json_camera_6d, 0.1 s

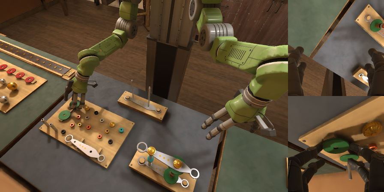R -360 35 800, -48 77 42, 56 64 -53, 52, tips 18 -34 147, 18 35 147, -18 33 147, -18 -33 147. L 273 103 514, -1 64 77, -99 12 -11, 126, tips 18 74 147, 18 -74 147, -18 -74 147, -18 74 147. Base. Camera 1540, 1 -64 -77
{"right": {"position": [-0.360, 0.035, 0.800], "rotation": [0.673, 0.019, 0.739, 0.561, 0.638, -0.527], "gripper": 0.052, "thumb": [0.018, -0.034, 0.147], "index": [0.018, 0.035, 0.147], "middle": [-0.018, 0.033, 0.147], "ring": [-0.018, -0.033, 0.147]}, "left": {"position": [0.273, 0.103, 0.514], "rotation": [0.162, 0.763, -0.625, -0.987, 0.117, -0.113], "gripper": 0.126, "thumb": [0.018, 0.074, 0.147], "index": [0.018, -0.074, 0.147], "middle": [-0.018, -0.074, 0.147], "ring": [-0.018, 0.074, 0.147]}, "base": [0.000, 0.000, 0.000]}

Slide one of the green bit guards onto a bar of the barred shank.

{"right": {"position": [-0.360, 0.035, 0.800], "rotation": [0.673, 0.018, 0.739, 0.561, 0.638, -0.527], "gripper": 0.051, "thumb": [0.018, -0.033, 0.147], "index": [0.018, 0.035, 0.146], "middle": [-0.018, 0.028, 0.147], "ring": [-0.018, -0.027, 0.147]}, "left": {"position": [0.273, 0.103, 0.514], "rotation": [0.162, 0.764, -0.625, -0.987, 0.117, -0.112], "gripper": 0.126, "thumb": [0.018, 0.074, 0.147], "index": [0.018, -0.074, 0.147], "middle": [-0.018, -0.074, 0.147], "ring": [-0.018, 0.074, 0.147]}, "base": [0.000, 0.000, 0.000]}
